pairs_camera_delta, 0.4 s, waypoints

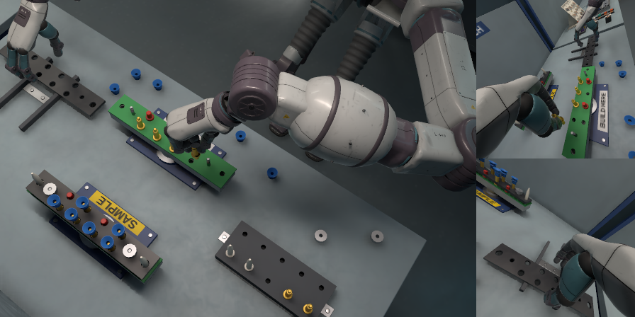R -488 -241 1210, -2 45 89, -59 72 -37, 71, tips 22 12 154, 30 104 155, 6 104 155. L -92 -24 1009, -1 47 88, 100 -7 5, 0, tips 21 -44 152, 24 -71 154, 9 -56 78. Base. Camera 1058, 2 -45 -89

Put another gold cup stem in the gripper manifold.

R: position x=+0 y=+0 z=+0 grip=-1 thumb thumb_x=+0 thumb_y=+0 thumb_z=+0 index index_x=+0 index_y=+0 index_z=+0 middle middle_x=+0 middle_y=+0 middle_z=+0 | L: position x=-14 y=-1 z=+42 rotation rx=+0.0 ry=-0.4 rz=+0.2 thumb thumb_x=+2 thumb_y=-8 thumb_z=-2 index index_x=+1 index_y=+9 index_z=-2 middle middle_x=+0 middle_y=+0 middle_z=+0 | base forward=+0 left=+0 turn_left=+0.0
